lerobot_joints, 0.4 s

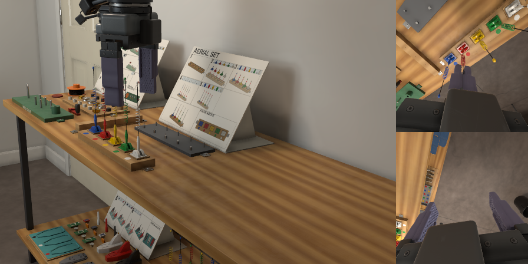R joints 16 0 -3 86 2 -101 1, 522 -226 1100, 0 0 -100, 0 -100 0, 94. L joints -10 82 -63 127 -24 -43 111, 108 353 1029, 0 0 -100, 15 -99 0, 4. Torso joints 742. Base. Camera 928 -904 1268, -38 88 -29, 92 40 2
{"right_j1.pos": 15.9, "right_j2.pos": -0.4, "right_j3.pos": -3.0, "right_j4.pos": 85.6, "right_j5.pos": 2.3, "right_j6.pos": -101.5, "right_j7.pos": 0.8, "right_grip.pos": 100, "left_j1.pos": -9.7, "left_j2.pos": 81.8, "left_j3.pos": -62.8, "left_j4.pos": 126.6, "left_j5.pos": -23.6, "left_j6.pos": -42.7, "left_j7.pos": 111.2, "left_grip.pos": 5, "t1.pos": 741.9, "forward.pos": 0.0, "left.pos": 0.0, "turn_left.pos": 0.0}

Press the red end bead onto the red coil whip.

{"right_j1.pos": 15.9, "right_j2.pos": -0.4, "right_j3.pos": -3.0, "right_j4.pos": 85.6, "right_j5.pos": 2.3, "right_j6.pos": -101.5, "right_j7.pos": 0.8, "right_grip.pos": 100, "left_j1.pos": -10.7, "left_j2.pos": 81.4, "left_j3.pos": -63.6, "left_j4.pos": 127.9, "left_j5.pos": -21.7, "left_j6.pos": -44.6, "left_j7.pos": 110.7, "left_grip.pos": 0, "t1.pos": 741.9, "forward.pos": 0.0, "left.pos": 0.0, "turn_left.pos": 0.0}
